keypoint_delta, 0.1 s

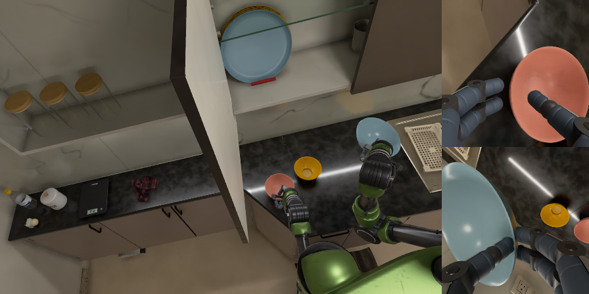R 368 988 562, 9 84 54, -60 47 -64, 0, tips 0 -9 145, 12 5 145, -12 4 146. L 43 1371 566, -35 86 36, 22 -30 93, 26, tips 0 22 146, 12 -21 147, -12 -21 147. Base. Camera 1474, -15 83 54, 98 18 0

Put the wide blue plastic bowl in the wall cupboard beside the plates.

R449443508495496505497497504t500518490i500486493m500484492 L500500500500500500500500500i500500500m500500500 B500500500
